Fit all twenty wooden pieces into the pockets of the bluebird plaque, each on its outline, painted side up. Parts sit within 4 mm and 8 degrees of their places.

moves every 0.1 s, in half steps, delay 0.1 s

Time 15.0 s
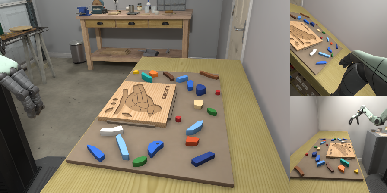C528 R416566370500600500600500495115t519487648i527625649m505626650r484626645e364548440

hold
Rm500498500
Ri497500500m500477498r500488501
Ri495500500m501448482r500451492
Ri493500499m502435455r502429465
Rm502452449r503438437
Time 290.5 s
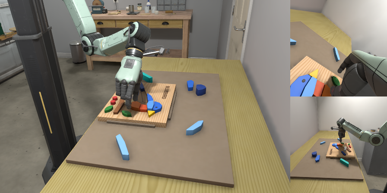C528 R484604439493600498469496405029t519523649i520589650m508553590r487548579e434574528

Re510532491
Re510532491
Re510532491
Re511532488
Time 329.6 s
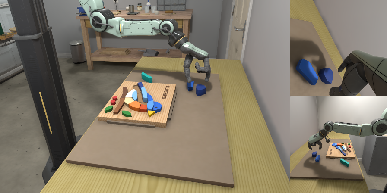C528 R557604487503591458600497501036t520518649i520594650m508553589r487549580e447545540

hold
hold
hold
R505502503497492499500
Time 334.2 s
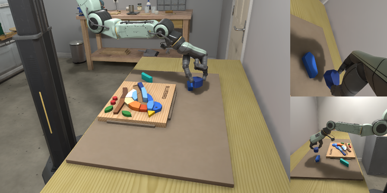C528 R552601484516589457596496528024t520525648i520585650m508554576r487551568e439548538

R416502462500466500500
R413502459501464502500
R413502459501462502500
R413500459503462501500
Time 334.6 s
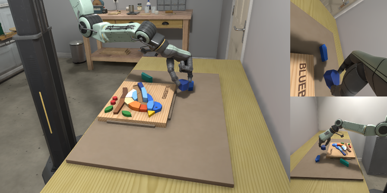C528 R534601476527589463585496552024t520525648i520585650m508554576r487551567e430550533

R413502459503464501500
R413502459501464502500
R413502459501462502500
R416500460501464502500
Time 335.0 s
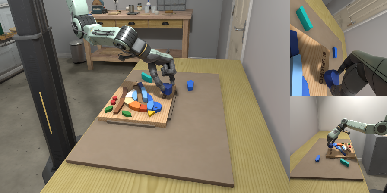C528 R515601467537589472567496574024t520525648i520585650m508554576r487551567e425549525

R421500463501468502500
R433502467501472504500
R445502474501476504500
R458502482501482502500
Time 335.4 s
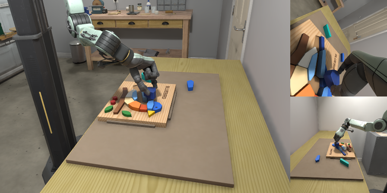C528 R499601460542589481547496588024t520525648i520585650m508554576r487551567e424545516

R473502488501488502500
R485502492501494502500
R492502494501496502500
hold
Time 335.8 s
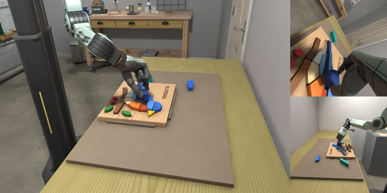C528 R494602458543589485540496592024t520525648i520585650m508554576r487551567e424544512

hold
hold
hold
R500502500
R500506500500502500500
